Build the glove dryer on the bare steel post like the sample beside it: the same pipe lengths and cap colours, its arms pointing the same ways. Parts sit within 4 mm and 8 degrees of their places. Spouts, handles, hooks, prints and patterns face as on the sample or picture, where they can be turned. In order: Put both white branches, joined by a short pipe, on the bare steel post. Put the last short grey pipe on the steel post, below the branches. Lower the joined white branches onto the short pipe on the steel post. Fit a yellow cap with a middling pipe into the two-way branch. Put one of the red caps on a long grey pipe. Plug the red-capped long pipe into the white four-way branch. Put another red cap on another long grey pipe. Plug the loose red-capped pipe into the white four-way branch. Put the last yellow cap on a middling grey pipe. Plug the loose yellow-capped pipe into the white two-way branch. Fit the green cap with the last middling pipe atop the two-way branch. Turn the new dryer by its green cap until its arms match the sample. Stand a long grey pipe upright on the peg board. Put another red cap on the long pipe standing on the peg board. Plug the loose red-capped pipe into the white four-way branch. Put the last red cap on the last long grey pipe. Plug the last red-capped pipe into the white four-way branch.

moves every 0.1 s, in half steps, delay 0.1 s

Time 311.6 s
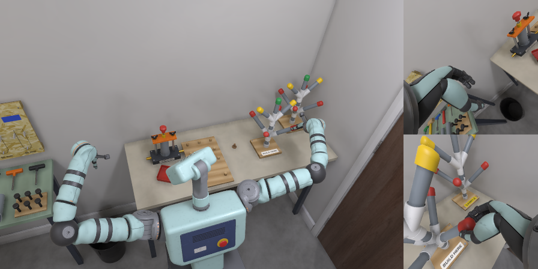C546 R639797554439571536572531562022t514522604i521558606m504556605e632765450 L391765459500600500532500405040t512487605i520434606m505435605e390748369

hold
Ri498488497
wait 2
R494500499t501512497i499493498m500494498
Rt500501500i499499500m500499500
Rt500499500i499501500m500501500
Rt500498500i499502500m500502500
R498498500t500498500i500502500m500502500
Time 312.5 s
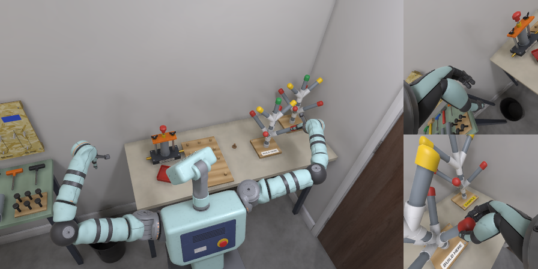C546 R638797553440571536573531561025t514521605i521559606m504557605e632765450 L391765459500600500532500405040t512487605i520434606m505435605e390748369

R503494496t500498500i500502500m500502500
R512482490t499492500i500507500m500508500
R521468486t499493500i499505500m501507500
R525454485t499495500m501505500
R524440484
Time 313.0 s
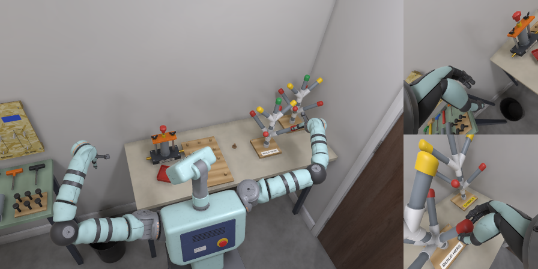C546 R641794552439571536573531561037t513515605i521565606m504565605e632765449 L391765459500600500532500405040t512487605i520434606m505435605e391748368

R516420489
R509410494
R505424495
R503448495
R501472496
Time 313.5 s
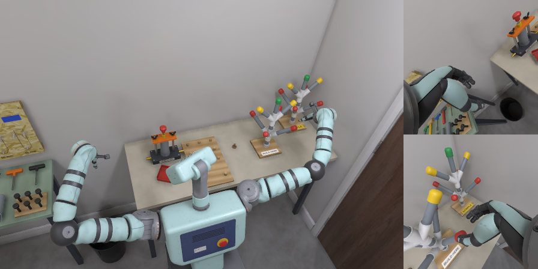C546 R645775550439571536573531561040t513513605i520566606m505566605e631763453 L390765459500600500532500405040t512487605i520434606m505435605e390748369

hold
hold
hold
hold
hold
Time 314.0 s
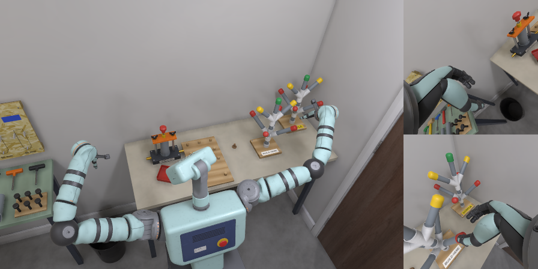C546 R645772550439571536573531561040t513513605i520566606m505566605e630762454 L391765459500600500532500405040t512487605i520434606m505435605e391748368

hold
hold
hold
hold
hold
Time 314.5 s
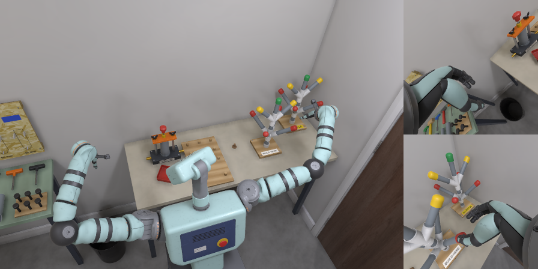C546 R645772550439571536573531561040t513513605i520566606m505566605e630762454 L391765459500600500532500405040t512487605i520434606m505435605e391748368

done
